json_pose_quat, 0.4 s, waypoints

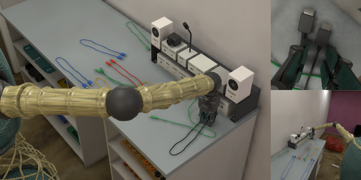R 779 -655 870, 5 1 -100, 28 -96 0, 29. Base. Camera -214 -1402 2202, 45 57 -68, 76 -65 -4
{"arm": {"position": [0.779, -0.655, 0.870], "rotation": [0.002, -0.990, -0.141, -0.023], "gripper": 0.029}, "base": [0.000, 0.000, 0.000]}

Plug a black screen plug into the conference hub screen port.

{"arm": {"position": [0.781, -0.656, 0.868], "rotation": [0.001, -0.990, -0.140, -0.026]}}
